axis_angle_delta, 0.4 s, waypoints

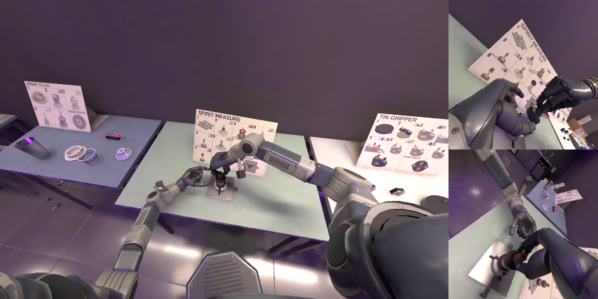R 465 -47 136, 4 -1 -100, 26 96 0, 12, tips 15 31 124, 23 60 125, 6 58 125, -10 42 56, -22 42 51. L 476 18 110, -16 -99 0, -99 16 0, 40, tips 15 -9 125, 15 -84 125, 6 -43 74, -10 -40 66, -21 -39 59. Base. Head -9 50. Camera 110 -12 730, 64 -10 -76, -15 -99 0

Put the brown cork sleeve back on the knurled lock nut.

right position: 0.0 0.0 -0.5; rotation: -0.44 -0.87 -0.23 0.1; gripper: 0.0; thumb: 0.1 1.8 -0.6; index: -0.1 -1.0 -0.3; middle: 0.0 -0.9 -0.4; ring: 0.0 -0.1 0.0; little: 0.0 0.0 0.0
left position: 0.0 0.0 0.0; gripper: 3.9; thumb: 0.0 0.0 -0.1; index: 0.0 0.0 0.0; middle: 0.0 0.0 0.0; ring: 0.0 0.0 0.0; little: -0.1 0.0 0.0
head: -0.1 0.0
